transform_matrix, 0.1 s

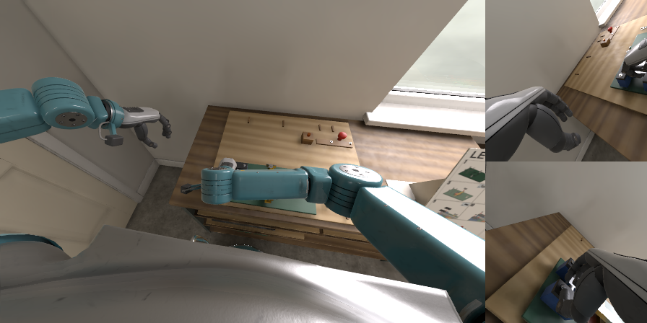R 364 102 76, 0 -1 -100, 100 1 0, 7, tips 13 31 108, 18 62 108, 6 44 74. L 411 319 200, 0 0 -100, -94 34 0, 33, tips 15 -23 124, 23 -70 126, 7 -71 126. Base. Camera 129 10 587, 53 9 -84, 17 -99 0
right matrix: -0.015 1.000 -0.004 0.364 1.000 0.015 -0.006 0.102 -0.006 -0.004 -1.000 0.076; gripper: 0.007; thumb: 0.013 0.031 0.108; index: 0.018 0.062 0.108; middle: 0.006 0.044 0.074
left matrix: -0.340 -0.940 0.004 0.411 -0.940 0.340 0.002 0.319 -0.003 -0.003 -1.000 0.200; gripper: 0.033; thumb: 0.015 -0.023 0.124; index: 0.023 -0.070 0.126; middle: 0.007 -0.071 0.126
base: 0.000 0.000 0.000

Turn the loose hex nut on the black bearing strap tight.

right matrix: -0.013 1.000 -0.003 0.352 1.000 0.013 0.002 0.112 0.002 -0.003 -1.000 0.077; gripper: 0.005; thumb: 0.018 0.033 0.107; index: 0.018 0.061 0.107; middle: 0.006 0.043 0.074
left matrix: -0.340 -0.940 0.003 0.411 -0.940 0.340 0.000 0.321 -0.001 -0.003 -1.000 0.199; thumb: 0.015 -0.022 0.124
base: 0.000 0.000 0.001
